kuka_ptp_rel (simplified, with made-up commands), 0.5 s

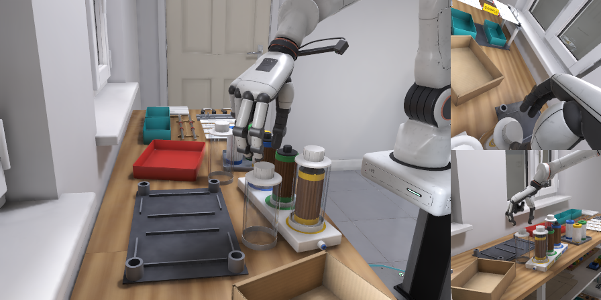R joints -2 8 105 17 42 -56, 647 101 233, -1 0 -100, 87 49 -1, 63, tips 22 24 177, 34 108 178, 8 108 178, -14 58 88, -31 56 79. Torso joints 468. Base. Camera 1004 759 484, -35 -87 -33, -93 37 3

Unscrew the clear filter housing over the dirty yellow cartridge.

PTP_REL {A1 -7.06, A2 -5.42, A3 0.68, A4 -33.43, A5 -0.01, A6 53.67}
GRIP(61.9)
SET_thumb({thumb_x -0.1, thumb_y 1.9, thumb_z 0.0})
SET_ring({ring_x -1.0, ring_y 1.0, ring_z 3.2})
SET_little({little_x -1.0, little_y 1.1, little_z 3.0})
